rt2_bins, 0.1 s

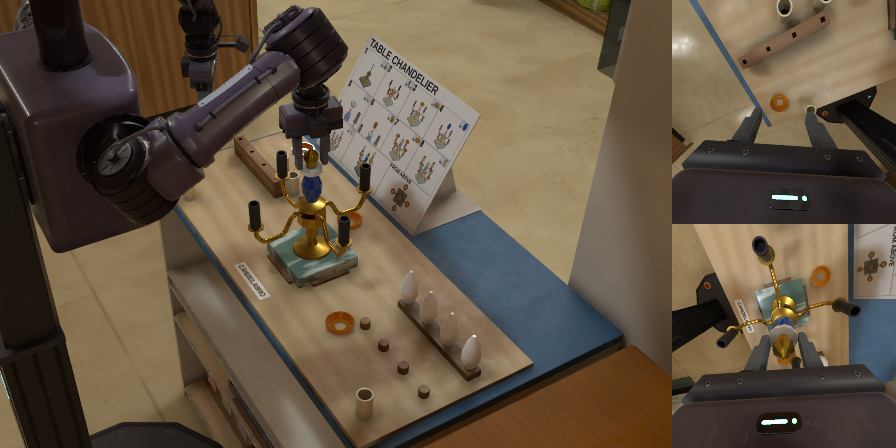R 474 0 1059, 0 0 -100, 99 -16 0, 40. L 412 364 1008, 0 0 -100, -49 -87 0, 63. Base. Camera -199 -1228 2022, 40 67 -62, 86 -50 1

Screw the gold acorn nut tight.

0 127 128 127 128 128 170 162 128 128 128 128 128 128 110 128 128 128
